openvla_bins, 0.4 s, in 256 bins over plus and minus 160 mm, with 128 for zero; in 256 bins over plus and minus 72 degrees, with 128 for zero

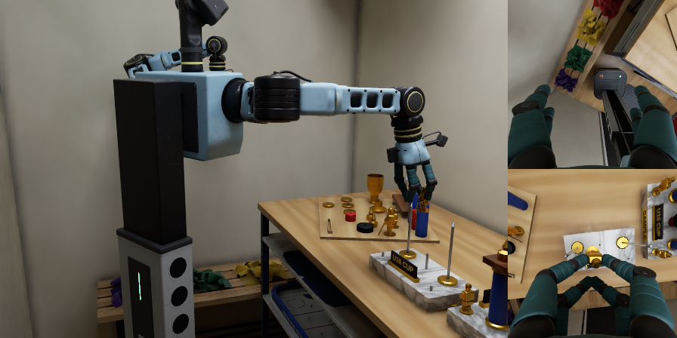R 376 60 1116, 20 95 25, 19 22 -96, 14, tips 20 -11 129, 19 19 131, -19 3 130, -19 -6 130. L -131 -228 1770, 1 97 23, 73 15 -67, 112, tips 19 66 131, 19 -66 131, -19 -66 131, -19 66 131. Base. Camera 534, -1 -97 -23

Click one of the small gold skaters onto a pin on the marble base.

120 205 72 128 122 126 0 128 128 128 128 128 128 128 128 128 128 128 128 128 128 128 128 128 128 255 128 128 128 128 128 128 128 128 128 128 128 128 128 128 128
